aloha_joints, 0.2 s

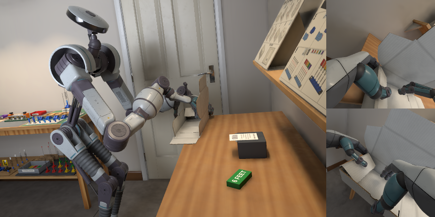R joints 64 27 -57 123 18 -91 61, 615 43 67, 3 11 -99, 99 12 4, 100, tips 22 -2 153, 30 118 155, 6 118 155. L joints 31 27 -3 108 67 -57 47, 695 165 62, 6 -92 -38, -97 -15 21, 76, tips 33 -17 154, 30 -110 155, 6 -116 154. Torso joints 449. Base. Camera 872 -1488 495, -24 94 -23, 97 22 -13
[0.548, 0.466, -0.046, 1.890, 1.165, -0.988, 0.813, 0.64, 0.033, -0.017, 0.154, 0.030, -0.110, 0.155, 0.006, -0.116, 0.154, 1.120, 0.472, -0.992, 2.154, 0.313, -1.594, 1.057, 0.84, 0.022, -0.002, 0.153, 0.030, 0.118, 0.155, 0.006, 0.118, 0.155, 0.449, 0.000, 0.000, 0.000]

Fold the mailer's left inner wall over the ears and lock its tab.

[0.537, 0.460, -0.046, 1.878, 1.182, -0.972, 0.777, 0.54, 0.022, -0.017, 0.153, 0.030, -0.107, 0.155, 0.006, -0.110, 0.154, 1.110, 0.366, -1.008, 2.108, 0.181, -1.674, 1.184, 0.83, 0.022, -0.002, 0.153, 0.030, 0.118, 0.155, 0.006, 0.119, 0.155, 0.448, 0.000, 0.000, 0.000]
